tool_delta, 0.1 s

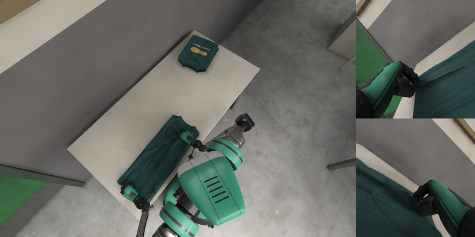R 6 1401 457, -51 77 39, -60 -64 48, 0, tips 16 44 122, 21 60 125, 4 59 124, -13 56 122, -28 57 110. L -348 1415 105, -50 77 40, 60 64 -48, 0, tips 17 -45 122, 21 -58 125, 5 -55 125, -13 -51 121, -28 -53 109. Base. Camera 2248, 0 92 40, 100 0 0

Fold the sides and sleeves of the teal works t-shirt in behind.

R500500500t499496500i500498499m500502500r500505500l500505500 L500500500501500500500t500495496i499507497m500499499r500494501l500495500 B500500500
